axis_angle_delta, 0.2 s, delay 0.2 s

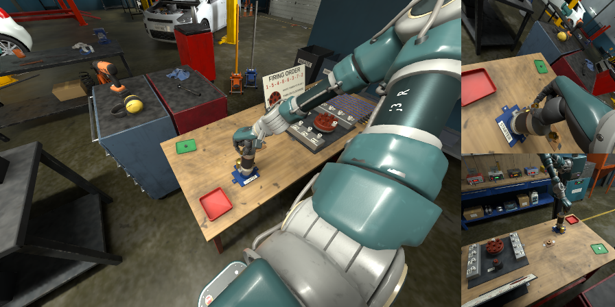R 416 -347 1060, 0 -1 -100, 93 38 -1, 2, tips 15 34 124, 16 57 126, 6 44 67, -10 40 60, -21 40 54. Base. Head -38 50. Camera 112 -53 1552, 51 -39 -77, -62 -79 0

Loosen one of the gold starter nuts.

position: 0.1 -0.1 0.1; rotation: 0.01 0.00 1.00 53.6; gripper: 0.0; thumb: 0.1 1.4 -0.5; index: 0.2 -1.3 -0.5; middle: 0.0 0.0 -0.4; ring: 0.0 0.1 -0.2; little: 0.0 0.1 -0.2
base: 0.0 0.0 0.0
head: 0.1 0.0
